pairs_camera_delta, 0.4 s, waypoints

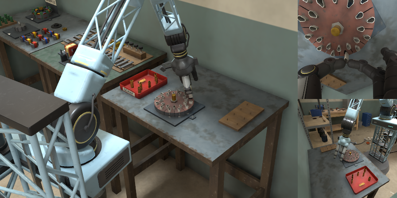R 184 -43 1714, 27 80 53, 6 -56 82, 4, tips 0 -17 159, 30 95 176, 0 10 161, -30 95 176. Camera 1814, -7 -84 -54

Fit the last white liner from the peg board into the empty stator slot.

position x=+1 y=+3 z=-1 rotation rx=+0.5 ry=-0.7 rz=+0.1 grip=-4 thumb thumb_x=+0 thumb_y=+9 thumb_z=-5 index index_x=+0 index_y=+0 index_z=+0 middle middle_x=+0 middle_y=-13 middle_z=-8 ring ring_x=+0 ring_y=+0 ring_z=+0
